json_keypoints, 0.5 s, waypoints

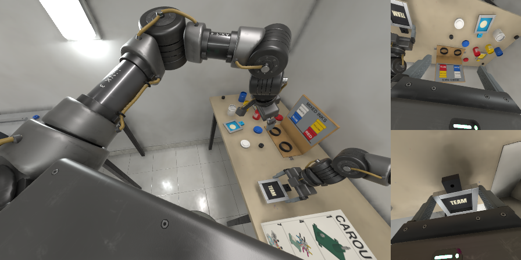R 420 -306 64, -17 30 -94, -88 -48 0, 99. L 561 -100 355, 39 -28 -88, 83 52 20, 110. Base. Head 20 52. Camera 121 26 727, 58 21 -78, 34 -94 0
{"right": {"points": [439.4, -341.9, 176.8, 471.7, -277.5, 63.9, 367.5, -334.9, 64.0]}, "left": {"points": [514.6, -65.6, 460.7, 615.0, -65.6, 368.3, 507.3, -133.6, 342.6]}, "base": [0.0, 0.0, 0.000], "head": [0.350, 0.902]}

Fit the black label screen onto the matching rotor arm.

{"right": {"points": [437.4, -342.8, 186.7, 471.4, -285.3, 72.9, 374.2, -335.8, 71.1]}, "left": {"points": [514.5, -54.3, 457.0, 615.8, -55.3, 365.6, 506.3, -119.3, 337.3]}, "base": [0.1, 0.0, 0.000], "head": [0.348, 0.902]}
